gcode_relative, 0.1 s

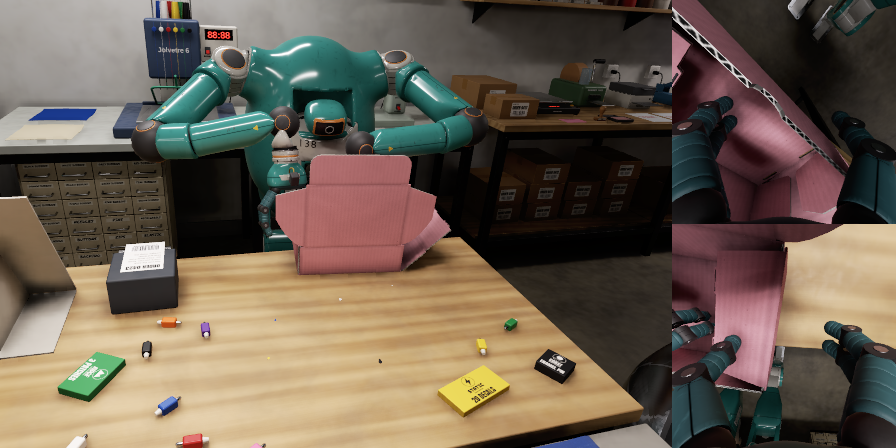R 395 -137 78, 25 3 -97, 11 -99 0, 92, tips 0 -57 145, 12 52 147, -12 52 147. L 364 35 20, -1 2 -100, -62 78 2, 109, tips 0 63 145, 12 -63 147, -12 -62 147. Base. Camera 1390 -321 564, -87 26 -43, 26 96 5

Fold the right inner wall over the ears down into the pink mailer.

T1 G91 G1 X-2.2 Y2.4 Z-0.7 A-0.7 B3.3 C-2.5 S92.5
T1 M100 (thumb) 0.0 3.7 1.2
T1 M100 (middle) 0.0 -1.8 0.6
T2 G91 G1 X0.0 Y0.0 Z0.0 A0.0 B0.0 C0.0 S106.2
